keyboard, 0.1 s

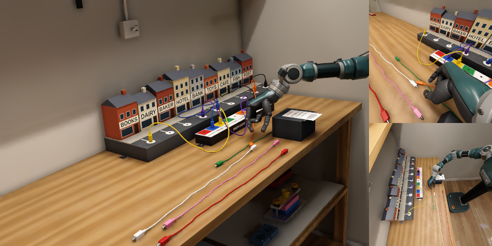R 208 498 1355, -13 86 -49, -96 0 27, 12, tips 15 27 124, 15 66 125, 6 44 75, -10 40 67, -22 39 60. Base. Camera 550, -3 32 95, 100 8 0

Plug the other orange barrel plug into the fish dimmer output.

> a2 f2 s4 q1 thumb 0 -2 0 index 0 2 0
